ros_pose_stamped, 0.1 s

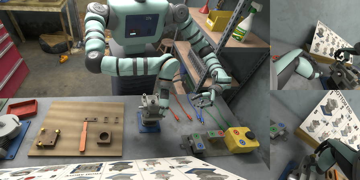R 558 -43 161, -1 0 -100, 90 -43 -1, 8, tips 15 25 90, 15 54 91, 5 37 60. L 542 137 156, -20 -95 -26, -98 21 0, 12, tips 13 -22 104, 13 -56 105, 5 -37 62. Base. Camera 871 -292 678, -65 24 -72, 29 96 6
right_pose: {position: {x: 0.5579, y: -0.0434, z: 0.1610}, orientation: {x: -0.845, y: -0.534, z: 0.003, w: 0.002}}
right_gripper: {position: 0.0077}
right_thumb: {thumb_x: 0.0151, thumb_y: 0.0251, thumb_z: 0.0899}
right_index: {index_x: 0.0146, index_y: 0.0542, index_z: 0.0914}
right_middle: {middle_x: 0.0054, middle_y: 0.0366, middle_z: 0.0605}
left_pose: {position: {x: 0.5418, y: 0.1366, z: 0.1562}, orientation: {x: 0.499, y: -0.616, z: 0.384, w: 0.474}}
left_gripper: {position: 0.0116}
left_thumb: {thumb_x: 0.0127, thumb_y: -0.0223, thumb_z: 0.1042}
left_index: {index_x: 0.0129, index_y: -0.0564, index_z: 0.1053}
left_middle: {middle_x: 0.0055, middle_y: -0.0366, middle_z: 0.0624}
base: {forward: 0.0000, left: 0.0000, turn_left: 0.000}

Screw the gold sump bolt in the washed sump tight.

right_pose: {position: {x: 0.5587, y: -0.0445, z: 0.1613}, orientation: {x: -0.689, y: -0.725, z: 0.003, w: 0.005}}
right_gripper: {position: 0.0080}
right_thumb: {thumb_x: 0.0152, thumb_y: 0.0257, thumb_z: 0.0899}
right_index: {index_x: 0.0140, index_y: 0.0542, index_z: 0.0913}
right_middle: {middle_x: 0.0054, middle_y: 0.0367, middle_z: 0.0619}
left_pose: {position: {x: 0.5416, y: 0.1356, z: 0.1565}, orientation: {x: 0.500, y: -0.616, z: 0.383, w: 0.474}}
left_gripper: {position: 0.0119}
left_thumb: {thumb_x: 0.0129, thumb_y: -0.0224, thumb_z: 0.1044}
left_index: {index_x: 0.0125, index_y: -0.0560, index_z: 0.1051}
left_middle: {middle_x: 0.0054, middle_y: -0.0366, middle_z: 0.0626}
